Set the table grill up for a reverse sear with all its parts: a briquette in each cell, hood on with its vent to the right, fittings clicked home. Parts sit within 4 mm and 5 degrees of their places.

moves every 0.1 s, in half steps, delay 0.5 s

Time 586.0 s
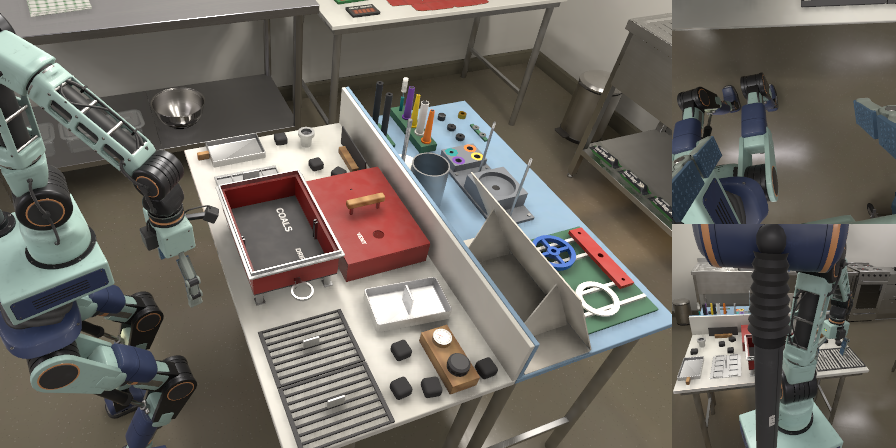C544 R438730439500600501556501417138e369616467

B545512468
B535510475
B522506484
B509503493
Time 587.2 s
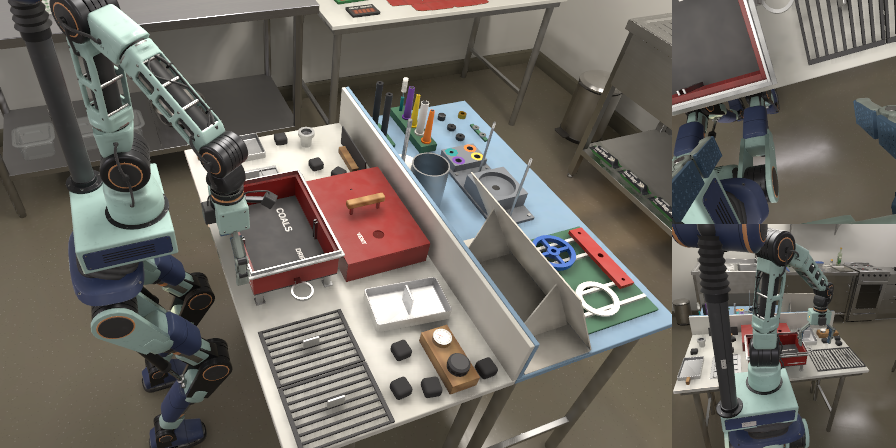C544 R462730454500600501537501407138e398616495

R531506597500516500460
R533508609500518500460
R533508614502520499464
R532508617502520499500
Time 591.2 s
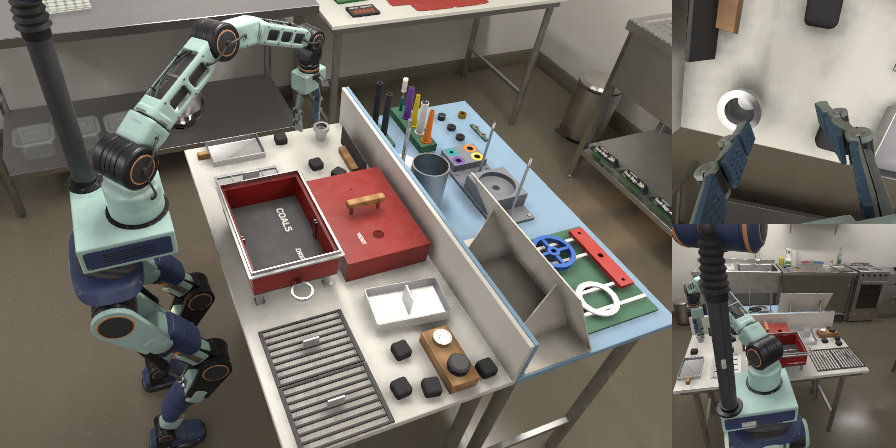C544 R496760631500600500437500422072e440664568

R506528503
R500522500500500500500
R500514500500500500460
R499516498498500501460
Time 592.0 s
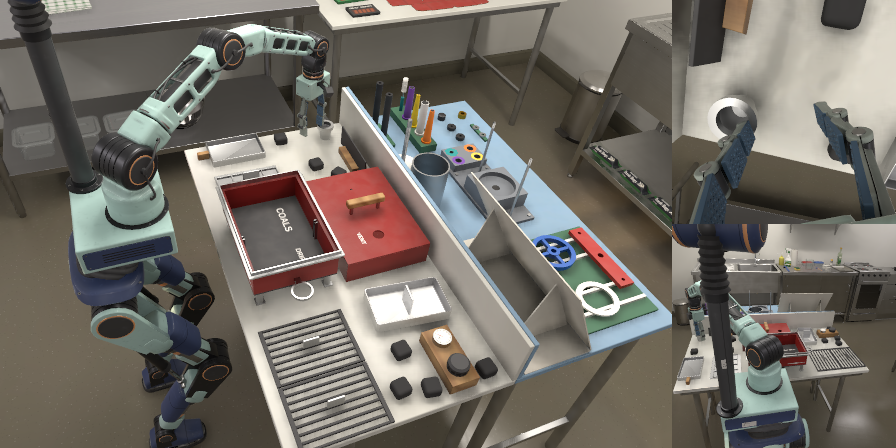C544 R499766633501600501438501421069e443670570

hold
hold
R500494500
R500474500
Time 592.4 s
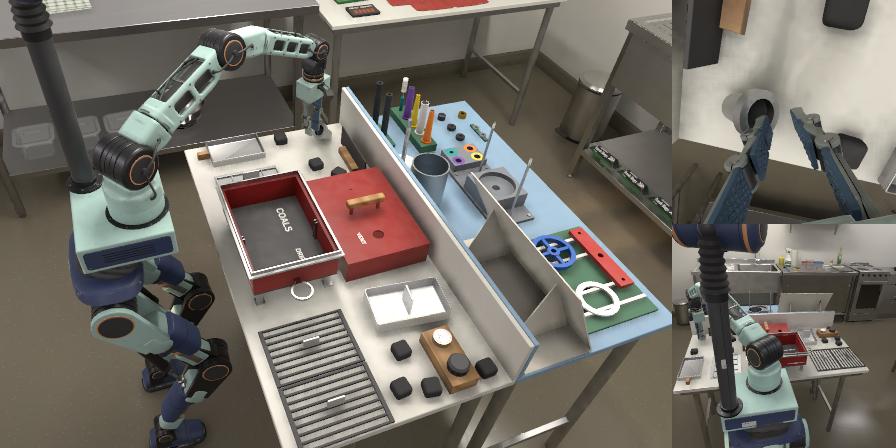C544 R499768633500600500438500421016e444671570

R502450499
R501420493
R499396485500502500500
R498390462500504500500
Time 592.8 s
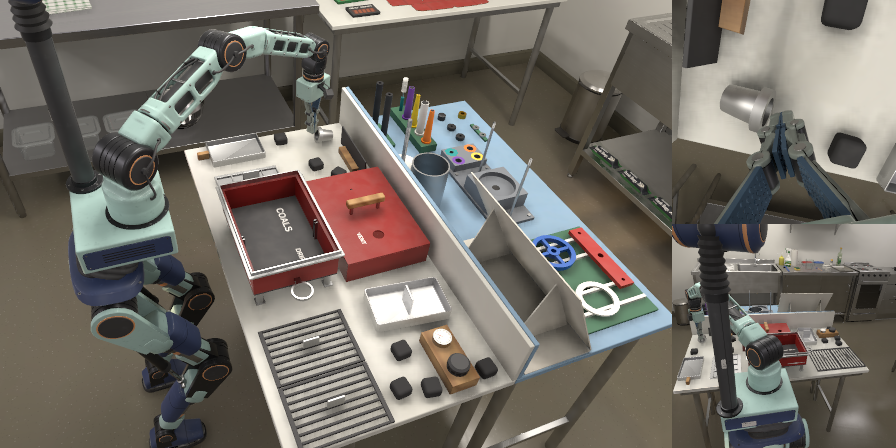C544 R499767633500600499438499421000e444671570

R501400438500506500500
R503422410498508501500
R502446393498510501500
R501468382498510501500
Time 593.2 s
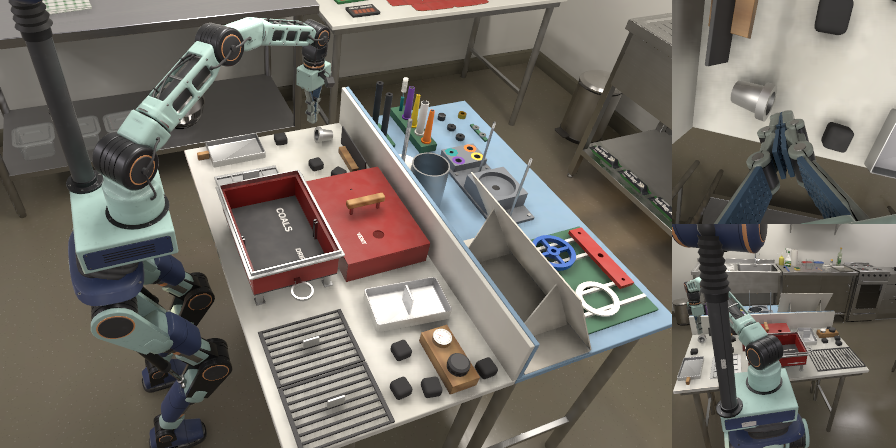C544 R499751631500600500438500422000e442663567

R500480376498512501500
R500488376498512501500
R502490375498512501500
R501490377498510501500
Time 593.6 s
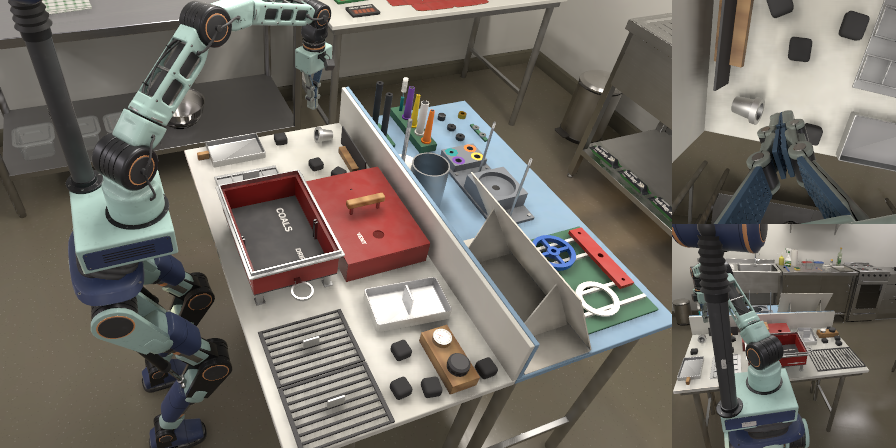C544 R499734613501600500433501426000e436645555

R501490377498510501500
R501490377498510501500
R502490375498510501500
R502490375498512501500
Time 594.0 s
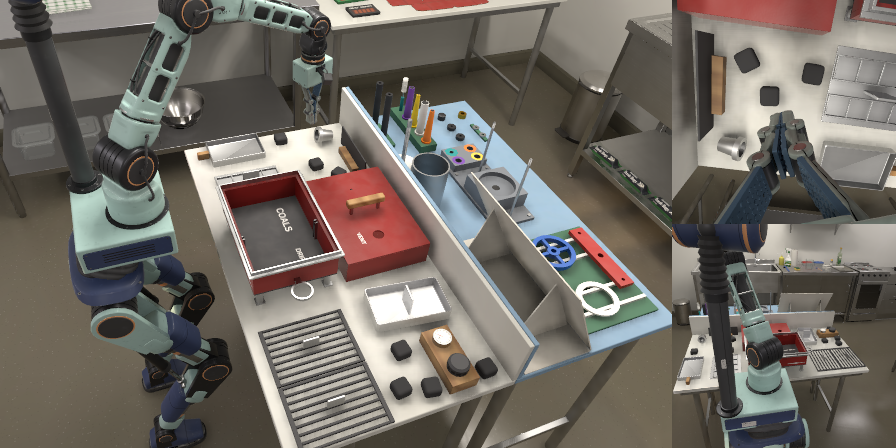C544 R499730586501600501427501432000e430631539

R500490376498512501500
R501490377498510501500
R502490375498510501500
R500490376498512501500
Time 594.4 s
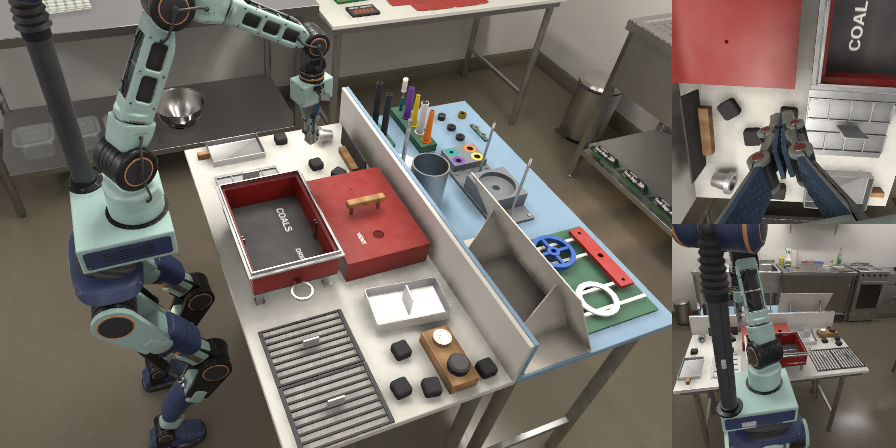C544 R499728558501600501422501438000e425623526

R499490374498512501500
R502490375498510501500
R502490375498510501500
R502490375498512501500
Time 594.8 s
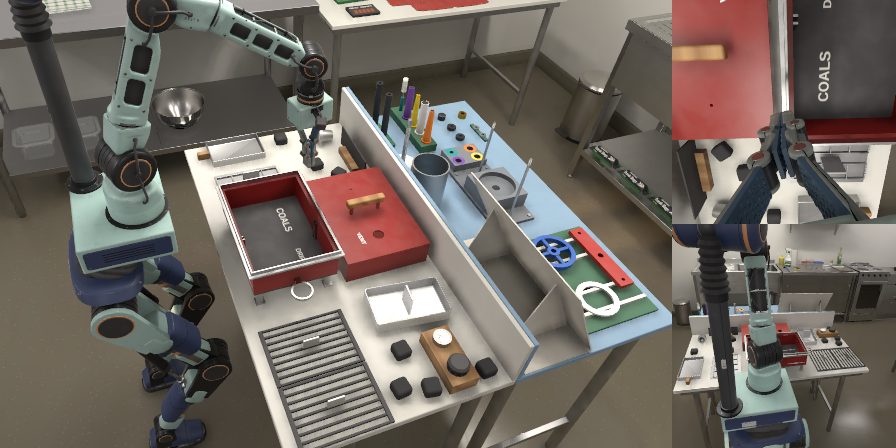C544 R499726531501600501417501444000e420620515

R500492376498512501500
R499498374498510501500
R501506377498510501500
R503532385497510499500
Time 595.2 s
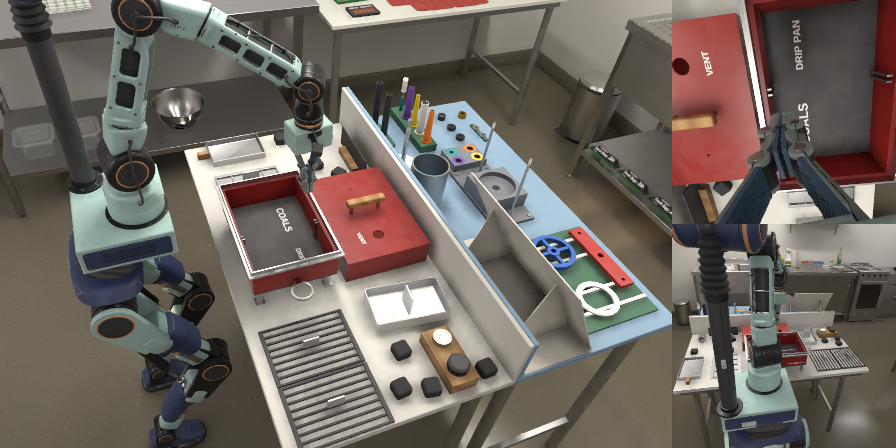C544 R499724503500600501412501452000e419618508

R502560404497508499500
R500582435497506499500
R500590470
R500578491e546522505
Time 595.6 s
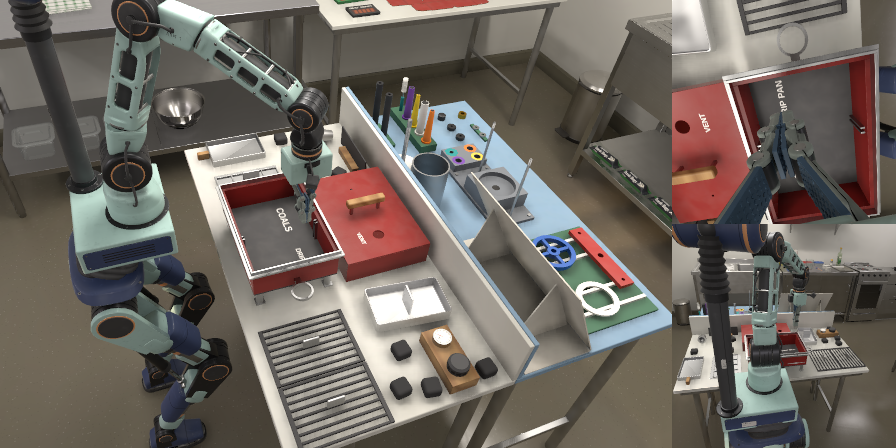C544 R499723476500600501409500459000e424620504

R500554500
R499528503
hold
hold
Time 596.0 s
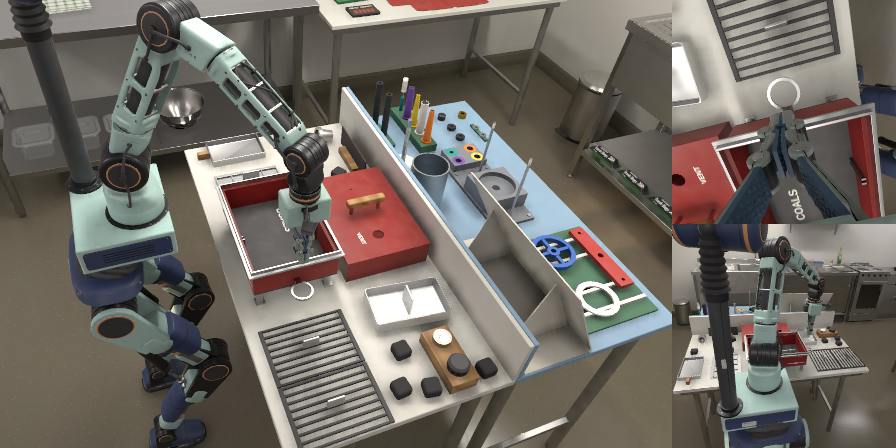C544 R499739461500600501407500463000e436624502

hold
R500476504
R501452515500498500500
R501446549498488496500
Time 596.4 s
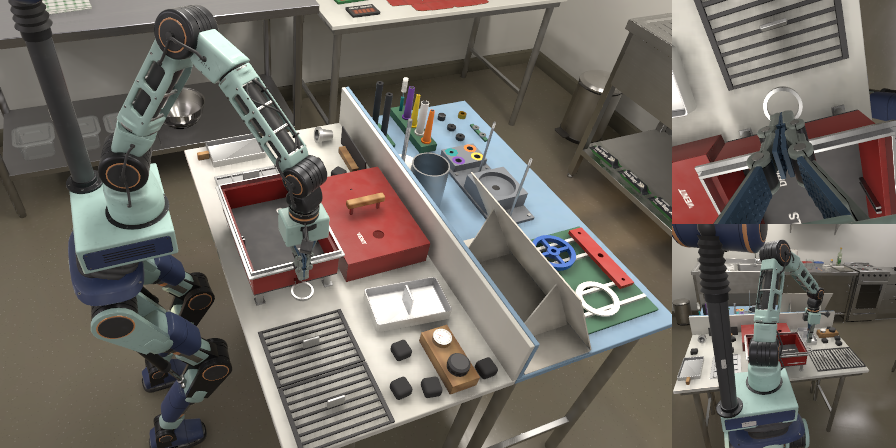C544 R499747461500600500407500463000e440627502

R503454582496480493540
R503474609495474491540
R504492620495470491540
R505500622497470490540
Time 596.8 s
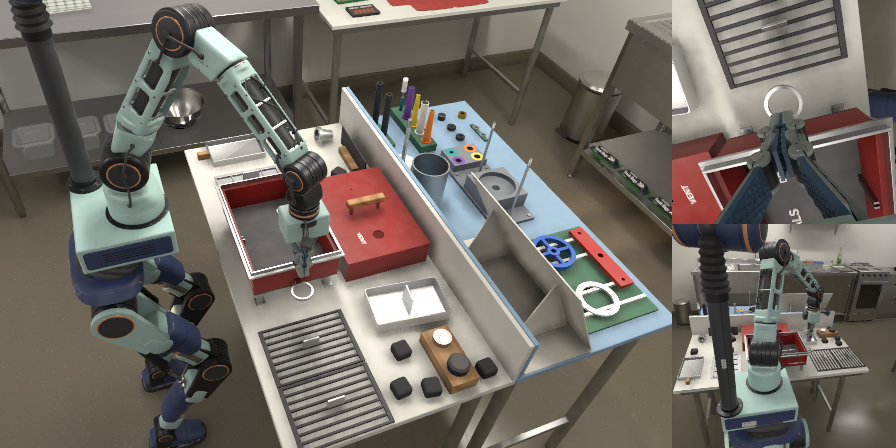C544 R499742462500600500407500463000e437625503

R503500627496468488540
R503500625496468488539
R503500622497470490500
R503502622497470490500
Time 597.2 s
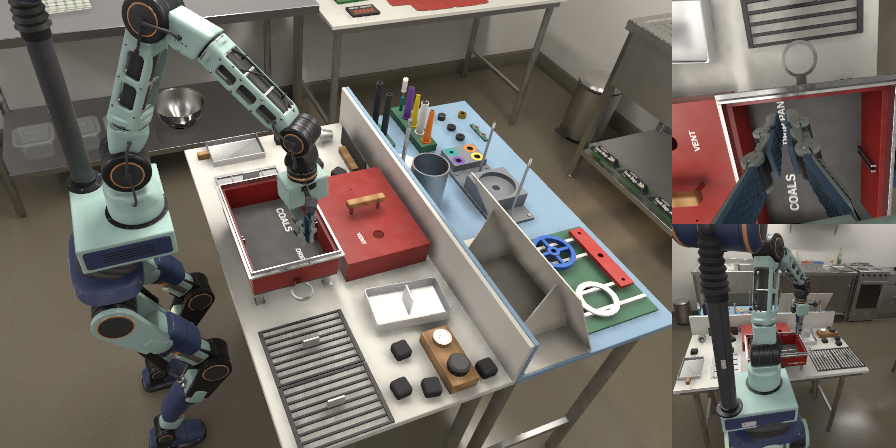C544 R500735484507600497416504446019e423620507

R504500624497470490500
R503500627496468488500
R503500627496468488500
R501500626497468490500
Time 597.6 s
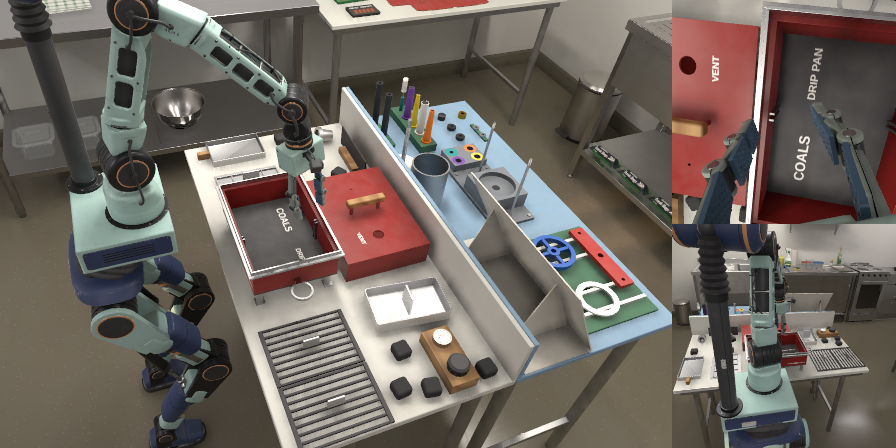C544 R501735511516599496432508427072e416618510

R503500625497470490500
R504500624496470488500
R503500627496468488500
R503500625499468489500
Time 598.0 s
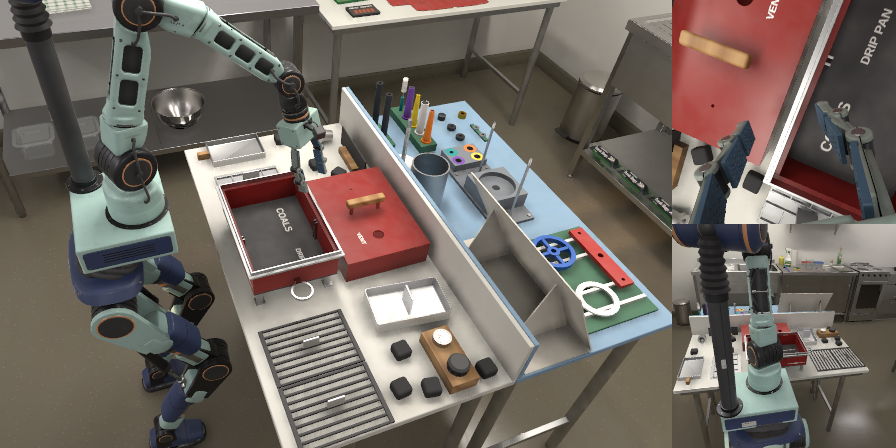C544 R502736539525597497452510413072e416619516

R502500621499470489500
R502500623496470488500
R502502623496470488500
R503502625496468488500
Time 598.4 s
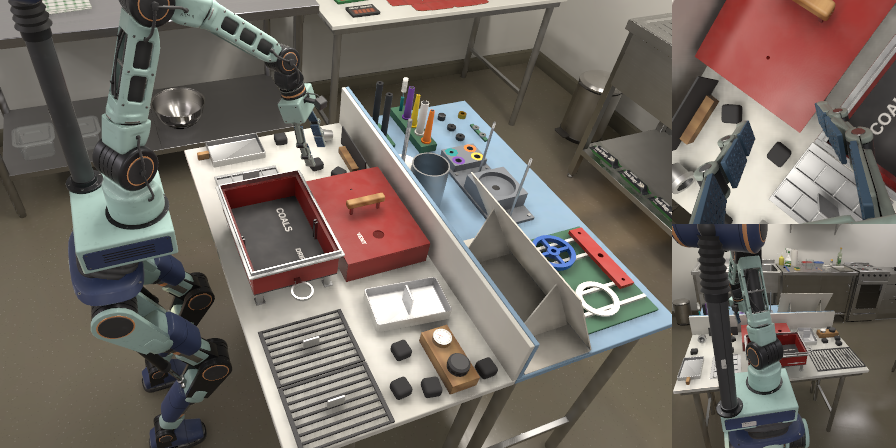C544 R502735567533594500474509404072e418622526

R504500624496468488500
R503506622497470490500
R502518621499470489500
R504544606499472489500
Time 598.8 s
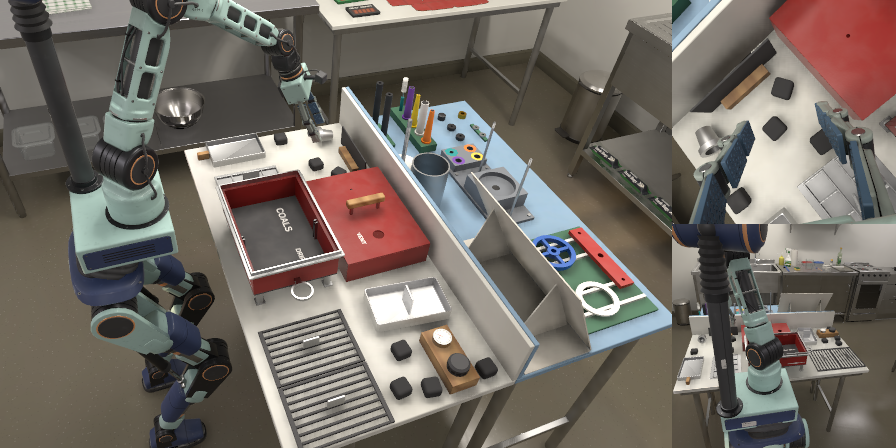C544 R503736594540592505497507400072e421627538

R504566593497476490500
R502586560499484494500
R501592527
R501576506
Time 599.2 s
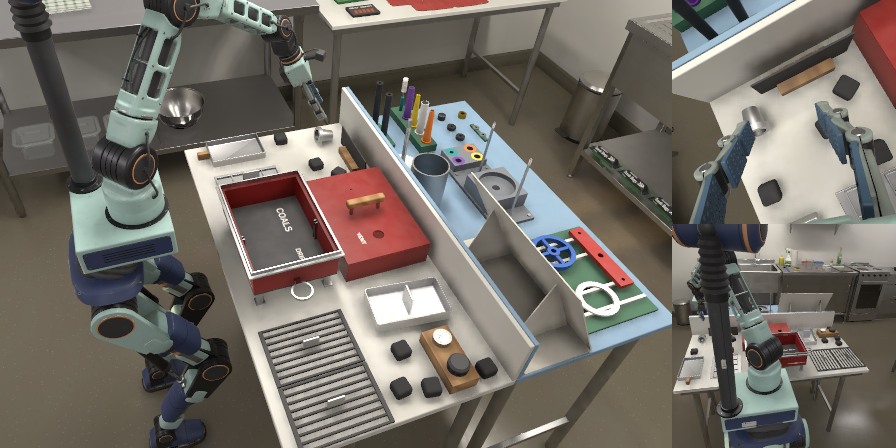C544 R504737621544589512521503402072e424636552

R502552499502498499500
R503524496
R501508497
hold
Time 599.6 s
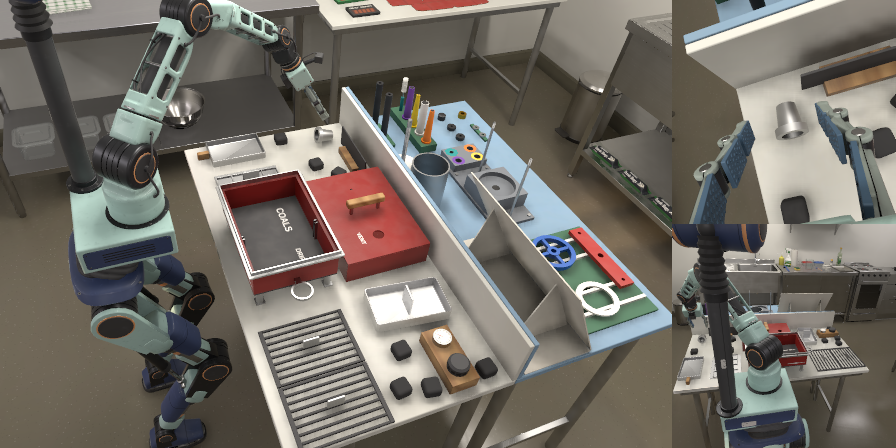C544 R504755635547587516533500406072e427648564

hold
R497518495
R496536493
R497544495
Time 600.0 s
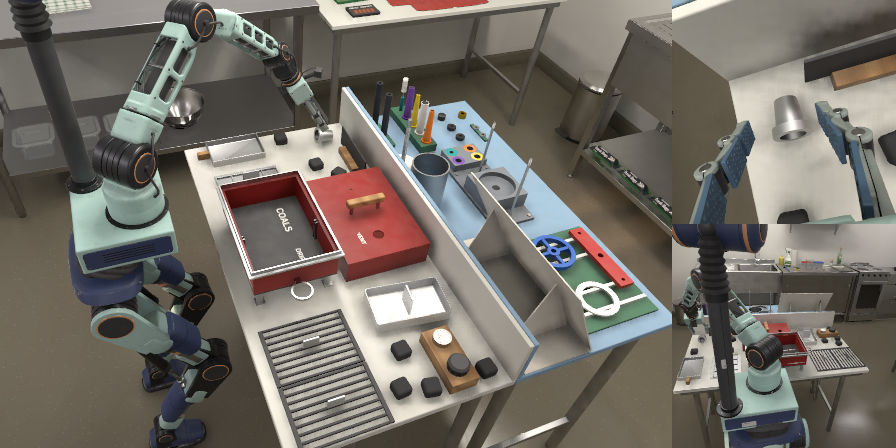C544 R505762635547587517534500406072e428651566

R499544498
R499538498
R500526500
R500518500
R500512500500500500460
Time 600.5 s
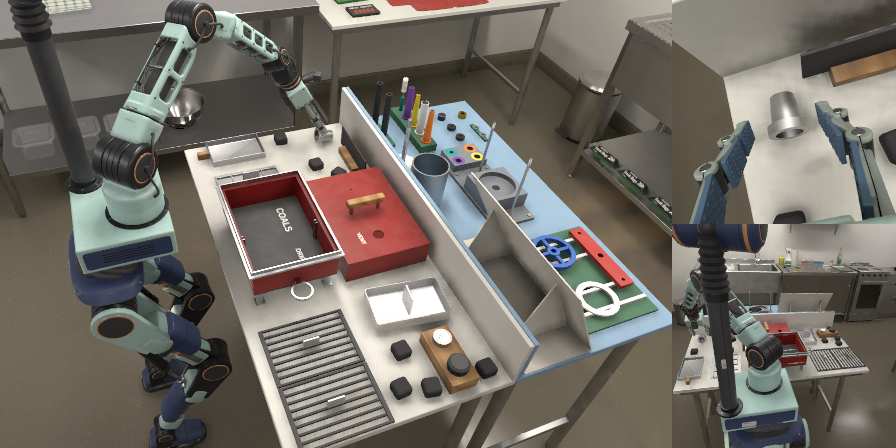C544 R504767634547587517534500406072e428654568

R500506500500500500460
R500502500500500500460
R500500500500500500460
R500500500498500501460
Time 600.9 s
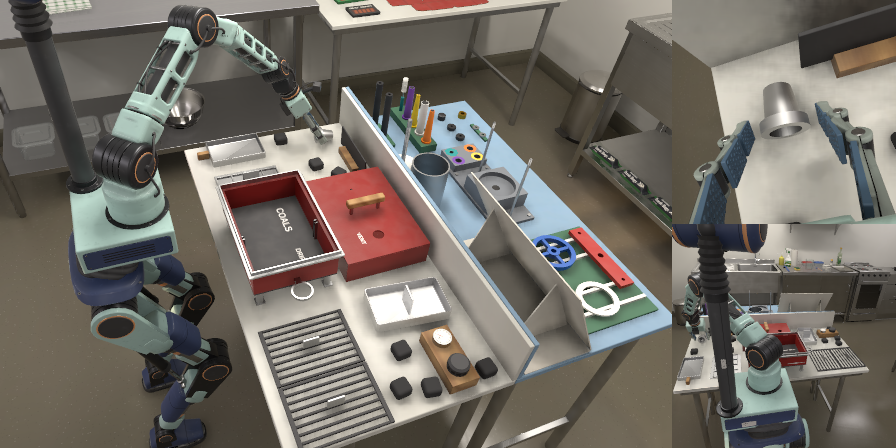C544 R504774634547587517534500406072e428658571

R500500500500500500490
R500500500500500500490
R500500500500500500490
R500496500
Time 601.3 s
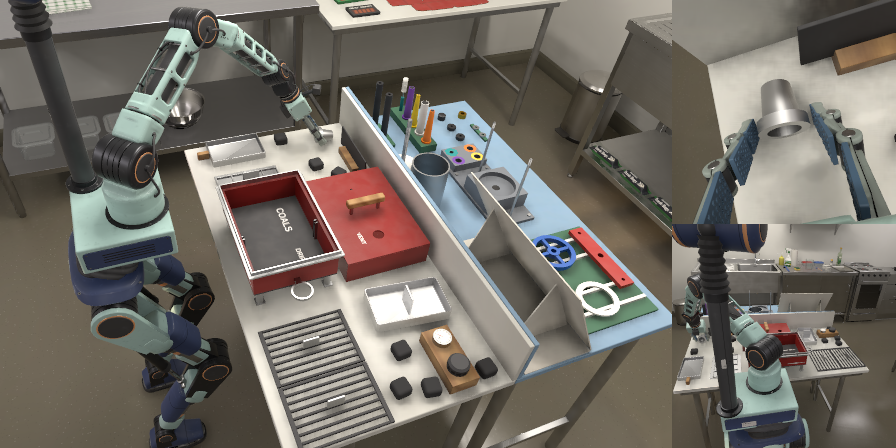C544 R504775634547587517534500406049e428658571

R500474500
R499450498500502504500
R494436489503512519500
R490438481505522536500
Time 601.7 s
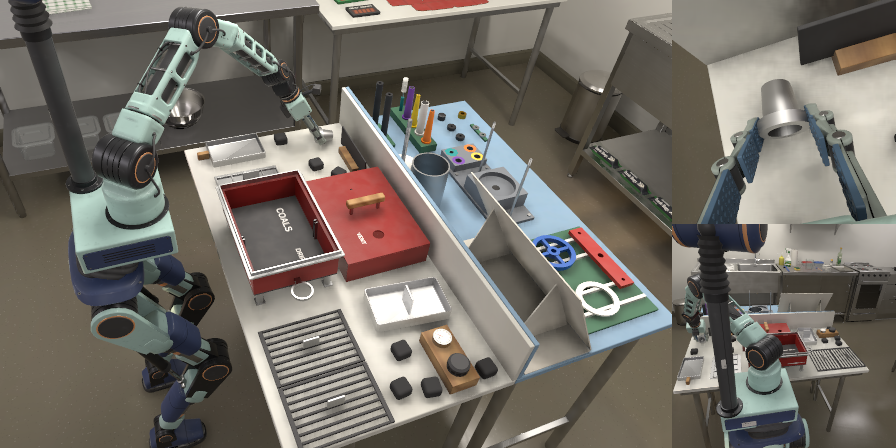C544 R504775634547587516534500406049e428658571

R484460474508530550500
R481486472509536561500
R478502471511538564500
R478504471512538566500
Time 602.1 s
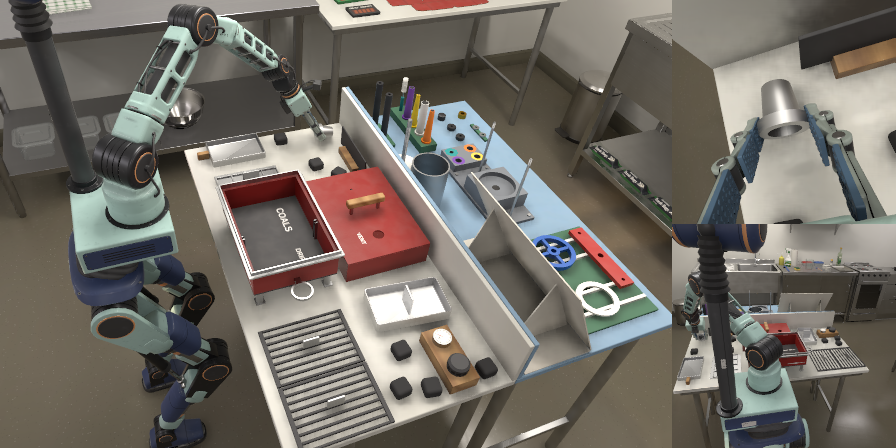C544 R504768634545588516532501405049e430653566

R478504471512538566500
R478504471511538564500
R478506471511538564500
R478504471511538564500
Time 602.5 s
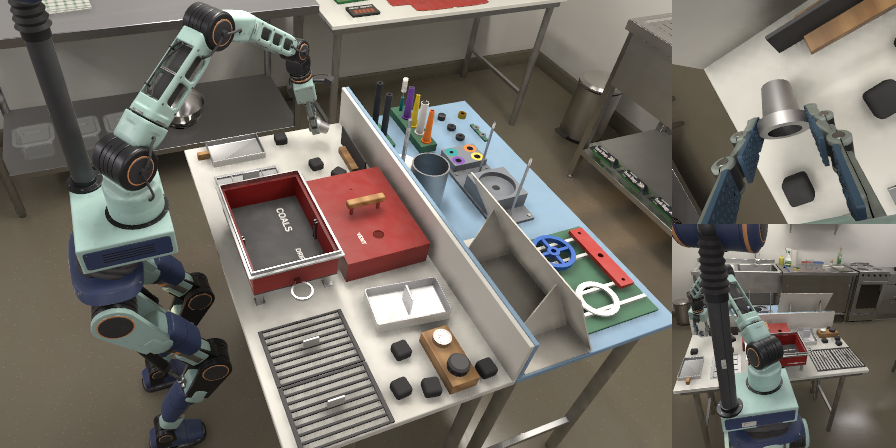C544 R500761628512598515505514401049e446653555

R481504472509536561500
R482502475508532554500
R486502482508524541500
R491502487506516529500
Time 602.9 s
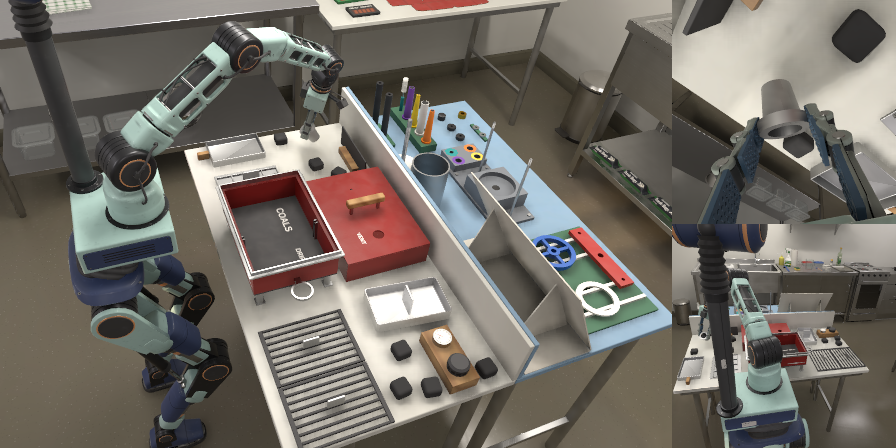C544 R495762622472593525470517406049e462661545

R495500494503508514500
R499500498500502504500
hold
hold
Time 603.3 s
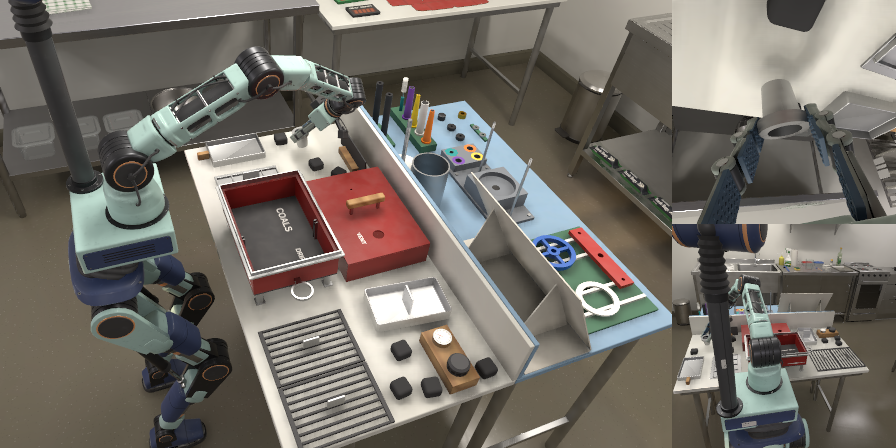C544 R491762617445572542442504418049e472670535

hold
hold
R499500498
hold
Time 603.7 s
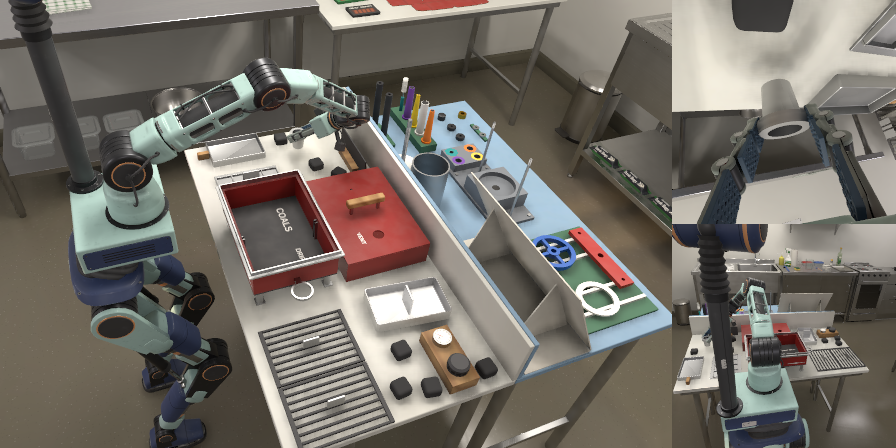C544 R490762616441566547438500422049e474672534

hold
hold
R498516501
R498532501
R499534503
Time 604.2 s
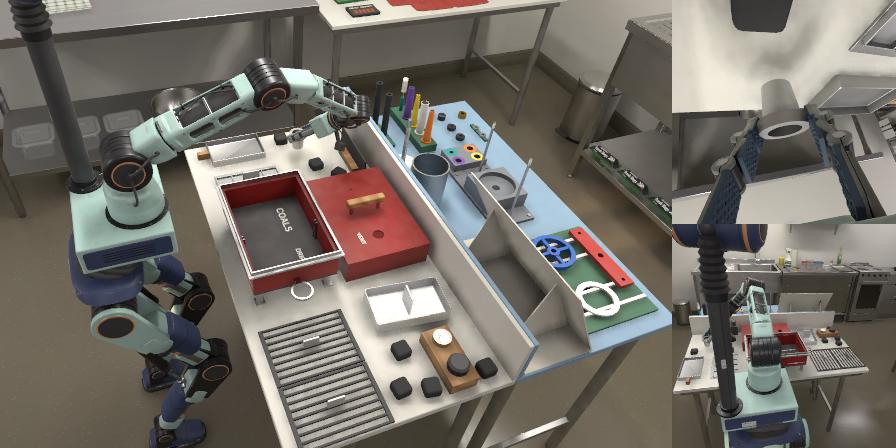C544 R490762615441566547438500422049e474671534

R501526502502502499500
R500518500
R499510498
R500506500
hold
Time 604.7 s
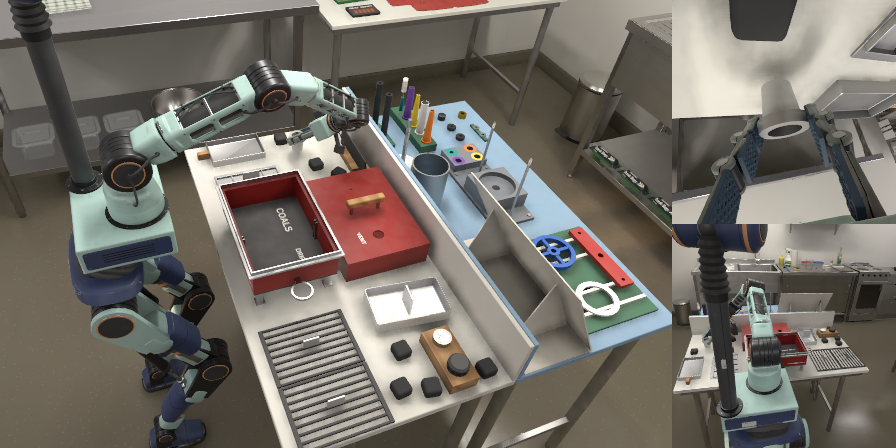C544 R489767615441566546438500421049e475675535

hold
R500500500500500500517
hold
hold
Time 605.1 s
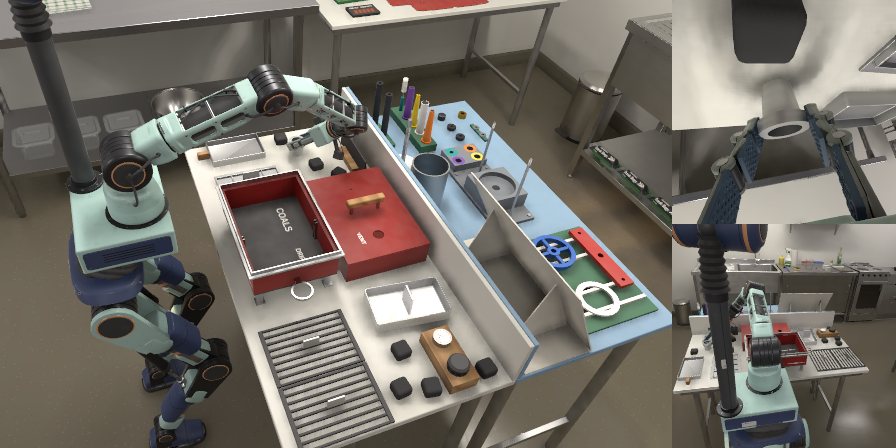C544 R489770616441566547437500422049e475676534

hold
R500498500
R500480500
R500458500497498499500
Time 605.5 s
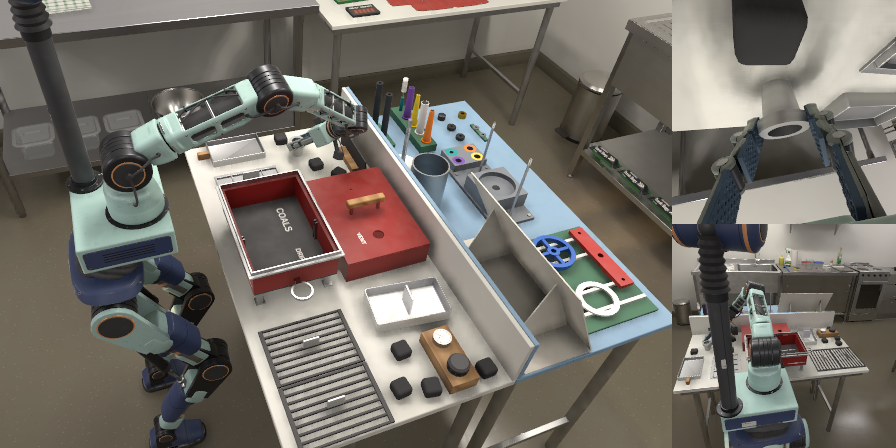C544 R489770616441566547437500422051e475676534

R500434500493498490500
R500428500485500481500
R497448499473500469500
R496474502463500456500
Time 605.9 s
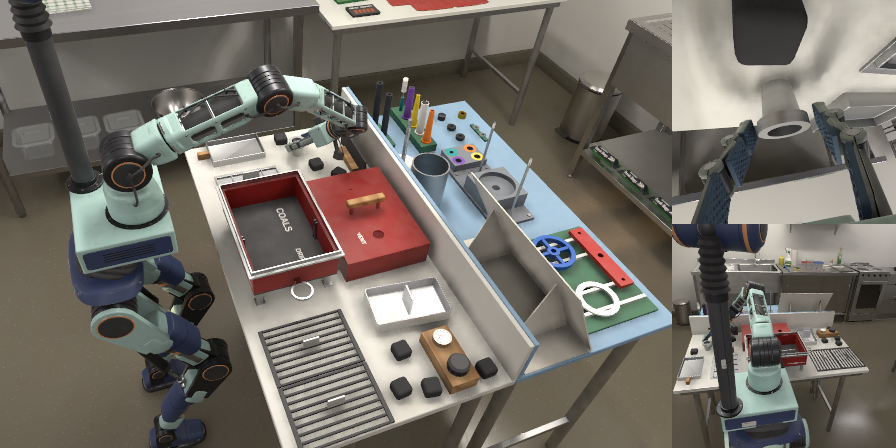C544 R489770616441566547437500422066e475675534

R496492505461498451500
R497498504461498451506
R499500503462500454500
R499500503468500460500
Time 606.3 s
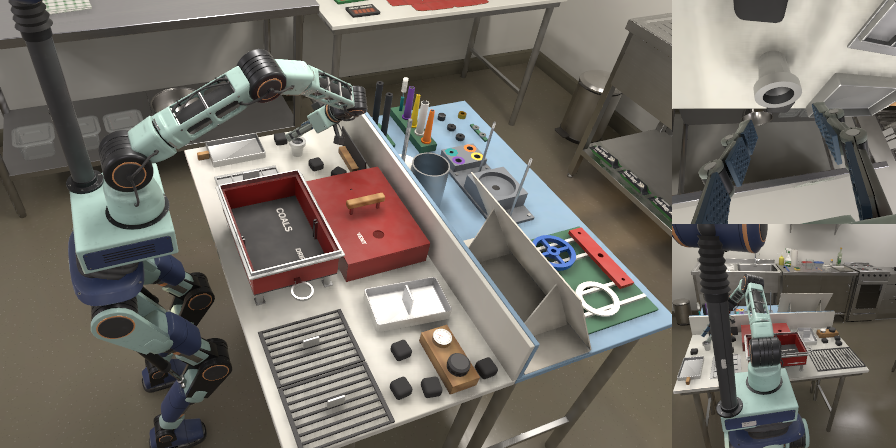C544 R490757615449575541438500422066e466660537

R498500501477500469500
R501500502484500479500
R500500500492500489500
R500502500495500496500
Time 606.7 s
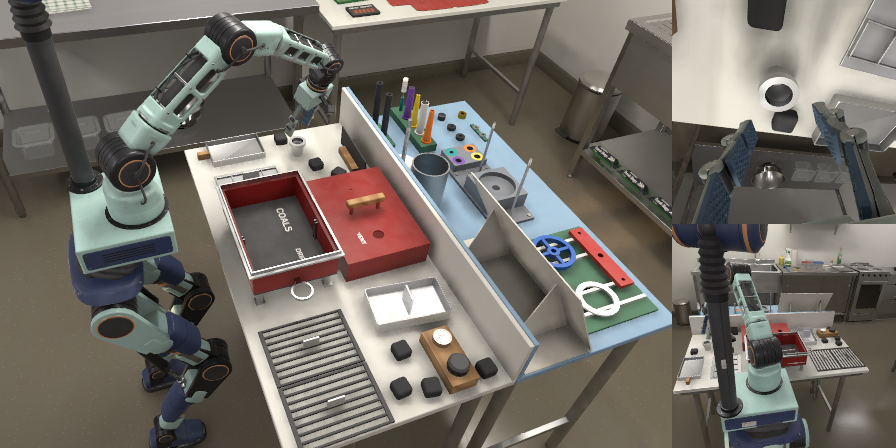C544 R489755616479597516438499422068e447648549

hold
hold
R498500501
hold
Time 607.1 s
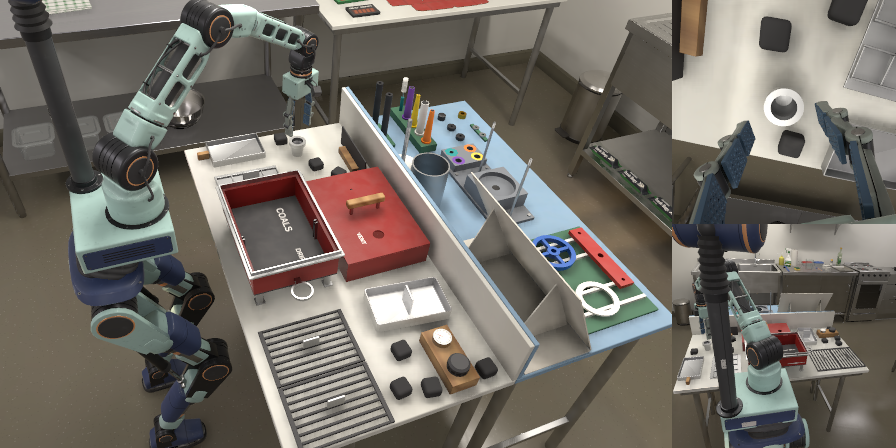C544 R489754616499600500438500422072e438647555

R498500501
hold
hold
R497520499
R497540499503500501500
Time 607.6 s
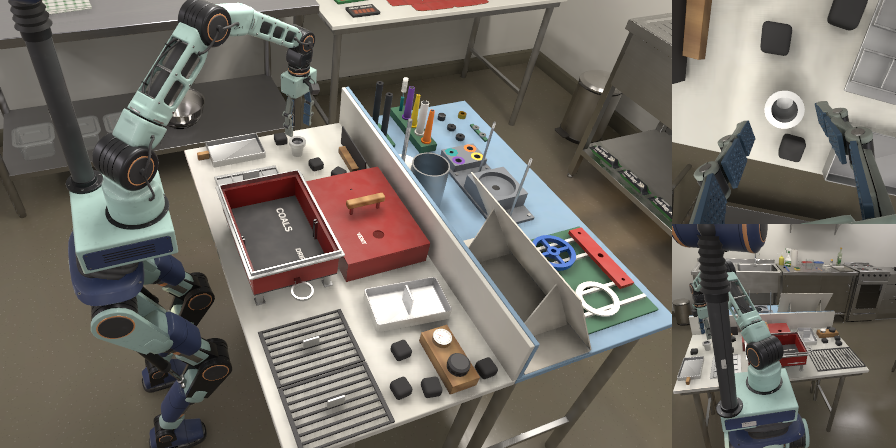C544 R489754616500600499438499422072e438647556

R498548501
R500542500
R498532501
R500522500
R500514500
R500510500500500500460
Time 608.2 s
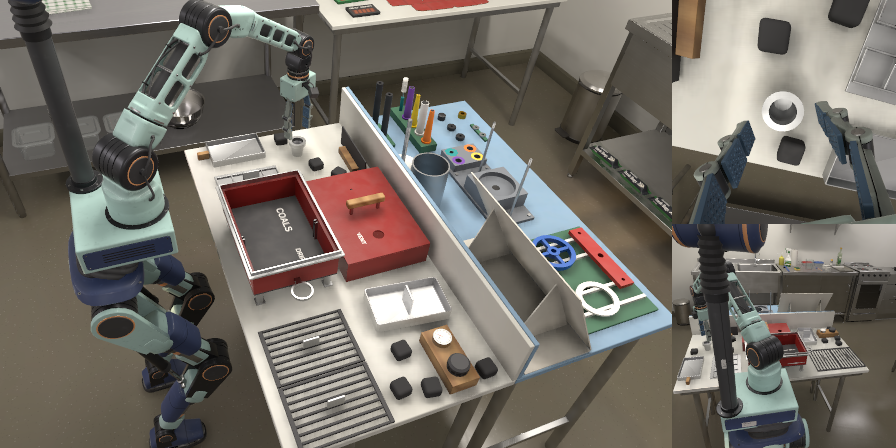C544 R488760616500600500438500422072e439649557

R500506500500500500460
R500502500500500500460
R500500500500500500460
R500500500500500500460
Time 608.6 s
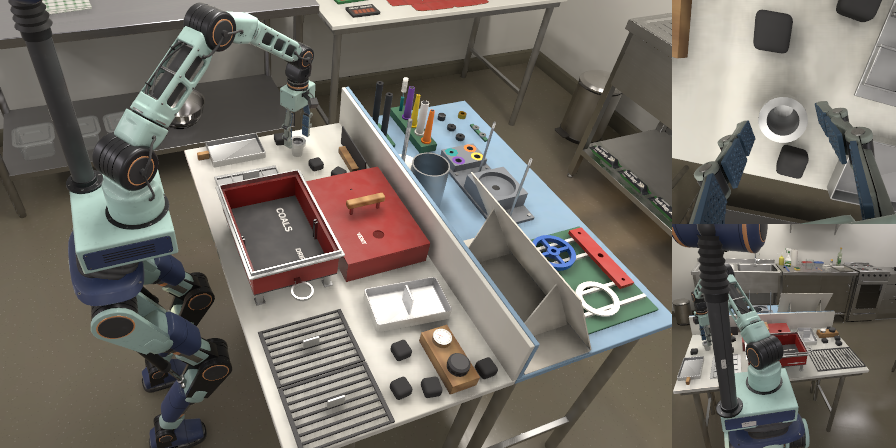C544 R488767616500600500438500422072e440651559

R500500500500500500490
R500496500500500500490
R500476500500500500490
R500448500
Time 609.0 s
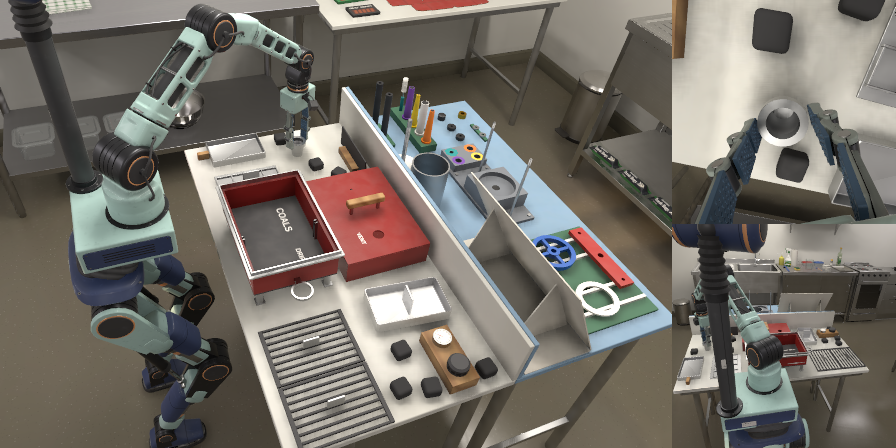C544 R488768616500600500438500422049e441652559

R502416495
R502396487
R503390467500502500500
R503394446500506500500
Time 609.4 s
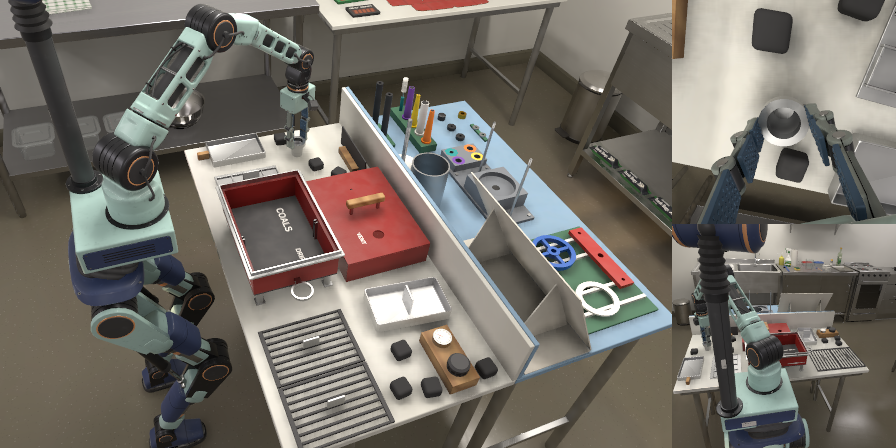C544 R488767616500600500438500422049e440651558

R506410420498508501500
R509432401498510501500
R511458388498512501500
R508474378498512501500
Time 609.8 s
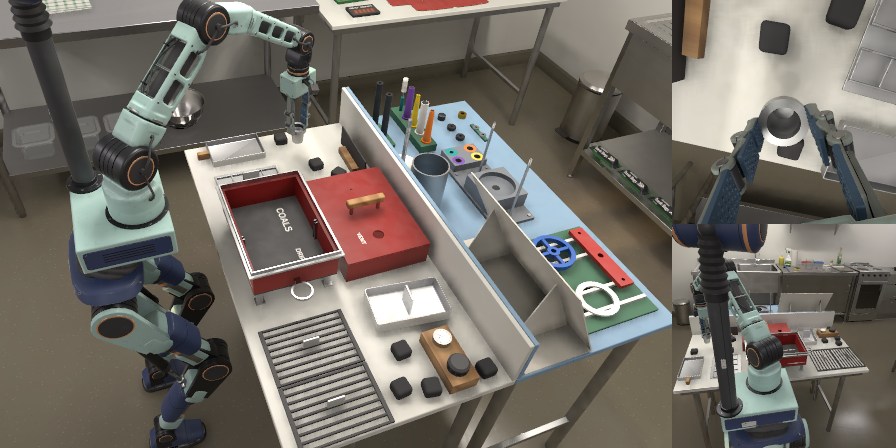C544 R488748614500600501438500422049e435641551

R509486375498512501500
R509490375498512501500
R509492375498512501500
R509492375496512502500
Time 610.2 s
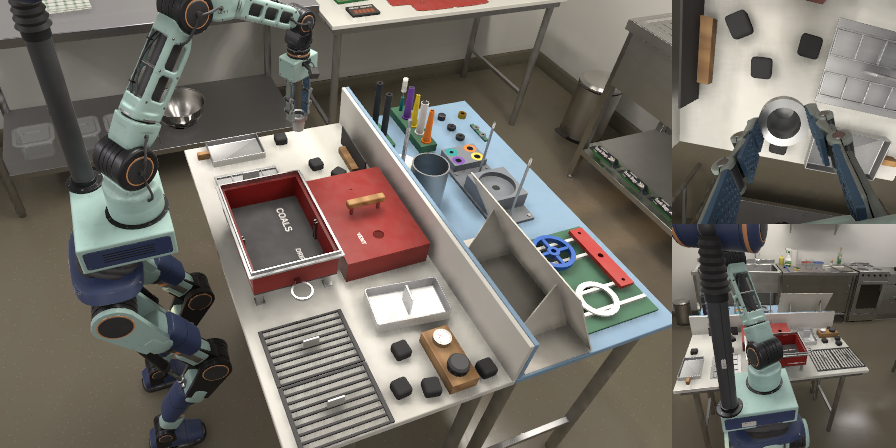C544 R490730596501600501433501426049e429629536

R510492377498512501500
R510494377498512501500
R510492373498512501500
R509492375498512501500
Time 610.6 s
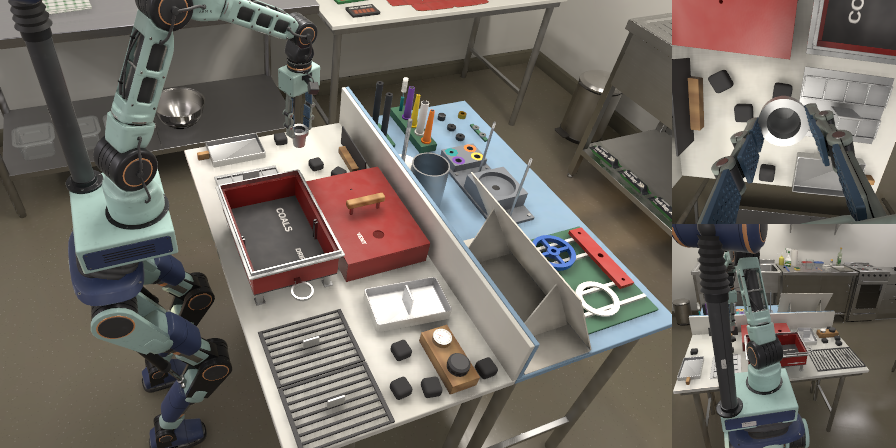C544 R491727568501600501426501433049e423622522

R509492375497512499500
R510492377497512499500
R509492375498512501500
R509492375498512501500
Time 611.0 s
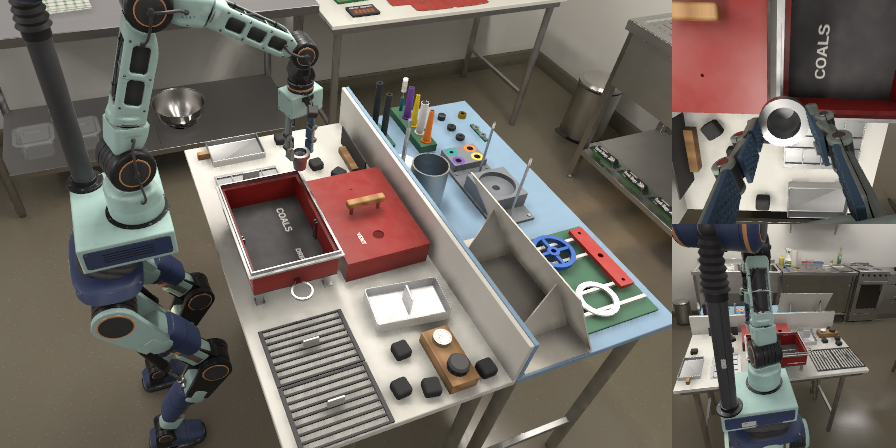C544 R493725541500600501420501440049e418619512

R510492377498512501500
R509492375497512499500
R509498375497512499500
R509510375498512501500
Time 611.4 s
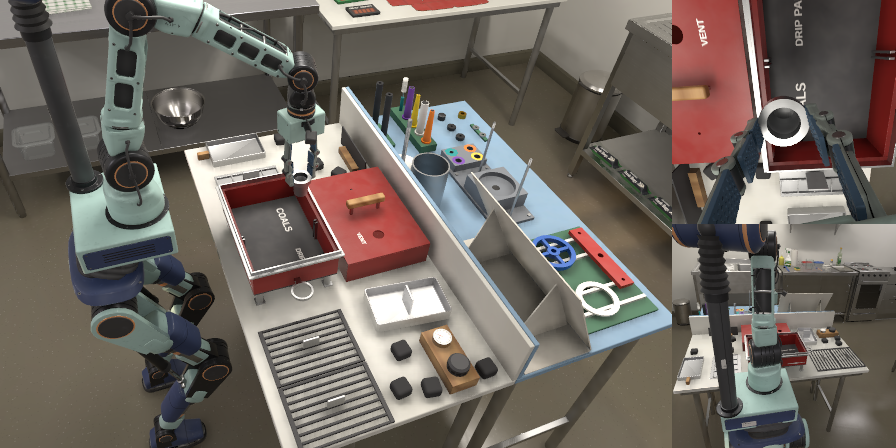C544 R495724513500600501415501448049e415617506

R509534389498512501500
R508560403497510499500
R505582436
R503592471499502498500
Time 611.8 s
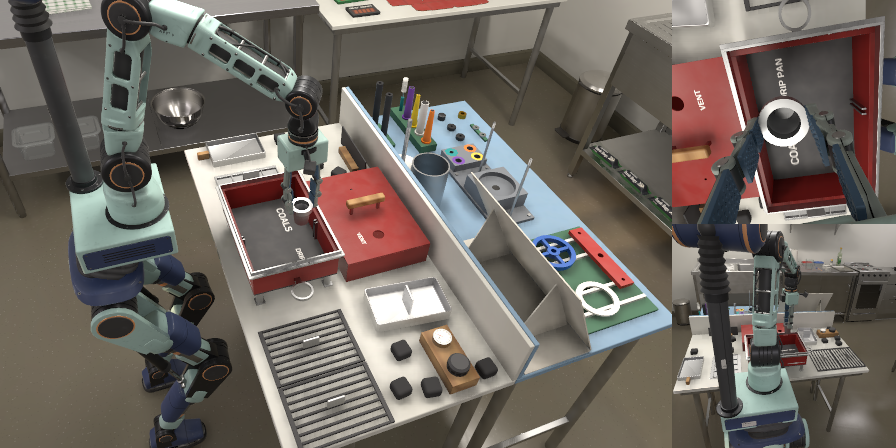C544 R497722486500600501410500456049e419618503

R501576493
R500552500
R499524503
hold
